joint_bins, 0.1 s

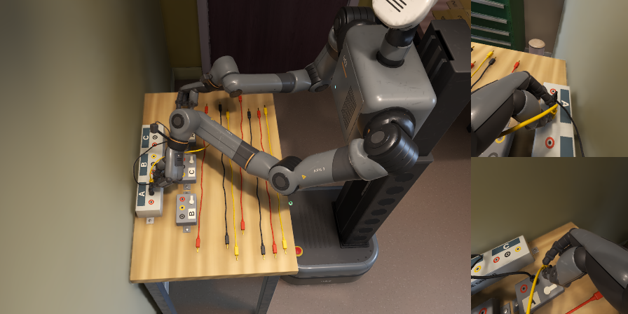R joints 3 14 -15 111 4 -66 82, 596 -179 77, 34 60 -72, 72 -66 -20, 0, tips 15 37 123, 24 57 124, 6 45 64, -14 43 57. L joints 45 -2 -36 56 -17 -100 168, 684 93 79, 69 7 -72, 34 -91 23, 0, tips 6 -39 122, 24 -52 124, 6 -45 63, -14 -43 56. Torso joints 661. Base. Camera 480 724 1187, -4 -54 -84, -100 6 1

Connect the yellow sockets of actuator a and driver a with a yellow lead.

128 128 128 128 127 128 128 0 128 128 128 128 128 128 128 128 128 128 128 128 121 133 124 142 129 129 120 0 128 128 128 128 128 128 128 128 128 128 128 128 128 128 128 128
